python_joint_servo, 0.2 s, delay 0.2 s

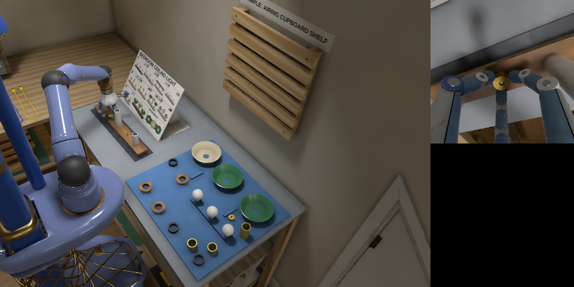R joints -82 54 -42 80 38 61 168, 367 456 48, 0 -1 -100, -72 -69 0, 25, tips 0 -21 145, 17 9 146, -19 9 146. Torso joints 516. Base. Camera -52 -881 1200, 46 54 -70, 81 -58 8
arm.servo_j([-1.423, 0.941, -0.742, 1.400, 0.668, 1.063, 2.935])
arm.gripper.move(0.025)
arm.move_thumb(0.000, -0.021, 0.145)
arm.move_index(0.017, 0.009, 0.146)
arm.move_middle(-0.019, 0.009, 0.146)
torso.move(0.516)
base.move(0.000, 0.000, 0.000)

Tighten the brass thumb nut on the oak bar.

arm.servo_j([-1.385, 0.917, -0.675, 1.396, 0.607, 1.047, 2.669])
arm.move_index(0.017, 0.010, 0.146)
arm.move_middle(-0.019, 0.010, 0.146)
